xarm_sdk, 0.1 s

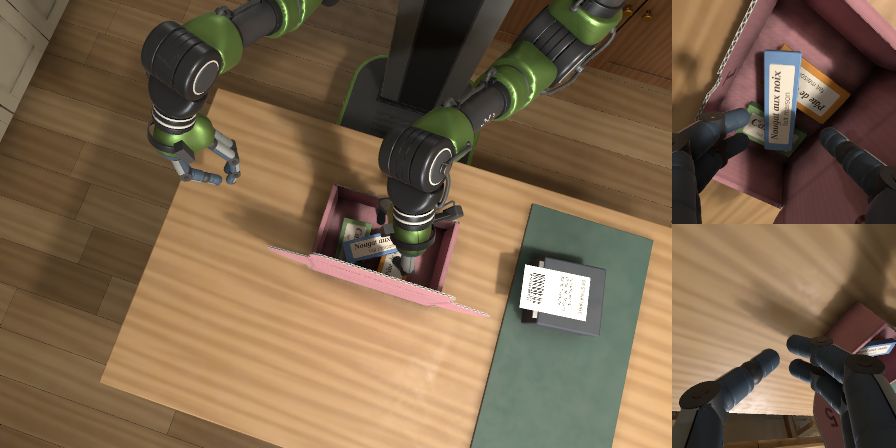R 529 -289 155, 15 36 -92, -62 76 20, 6, tips 0 -12 146, 12 11 146, -12 11 147. L 536 18 114, 3 -9 -100, 86 50 -2, 58, tips 0 39 145, 12 -36 146, -12 -36 146. Base. Camera 693 -31 933, -18 -6 -98, -31 95 0
right.set_servo_cartesian([528.7, -288.7, 155.2, 167.9, 19.8, -145.0])
right.set_gripper_position(42)
right.move_thumb(0.0, -12.5, 145.6)
right.move_index(11.5, 10.9, 146.5)
right.move_middle(-11.5, 11.0, 146.8)
left.set_servo_cartesian([535.6, 17.8, 114.5, -179.0, 5.2, 120.2])
left.set_gripper_position(390)
left.move_thumb(0.0, 38.5, 145.5)
left.move_index(11.5, -36.2, 146.3)
left.move_middle(-11.5, -36.5, 146.5)
base.move(0.0, 0.0, 0.0)

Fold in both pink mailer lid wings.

right.set_servo_cartesian([528.6, -288.4, 155.3, 168.0, 19.7, -145.0])
right.move_thumb(0.0, -12.8, 145.9)
right.move_index(11.5, 10.5, 146.5)
right.move_middle(-11.5, 11.2, 146.5)
left.set_servo_cartesian([534.6, 22.9, 120.5, -178.9, 5.1, 120.2])
left.move_thumb(0.0, 38.2, 145.5)
left.move_middle(-11.5, -36.8, 146.5)
base.move(-0.1, -0.1, 0.0)
